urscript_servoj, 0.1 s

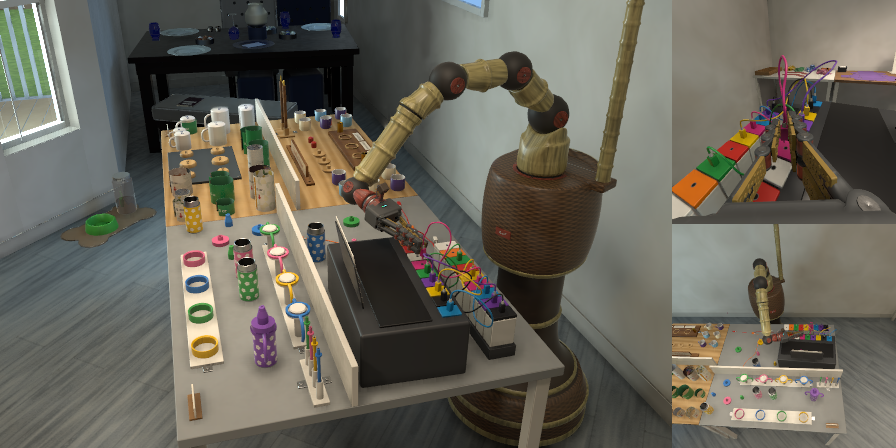R joints 15 45 35 60 72 90 38, 700 90 224, 2 98 -21, 100 -2 0, 11. Torso joints 287. Base. Camera 1840 1162 1102, -55 -69 -47, -78 63 -1
servoj([0.2689, 0.7813, 0.6149, 1.0467, 1.2498, 1.5659, 0.6685])
rq_move(233)
set_torso([0.287])
set_base([0.000, 0.000, 0.0000])

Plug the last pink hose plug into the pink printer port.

servoj([0.2687, 0.7900, 0.6127, 1.0402, 1.2498, 1.5661, 0.6685])
rq_move(254)
set_base([0.000, 0.000, -0.0001])
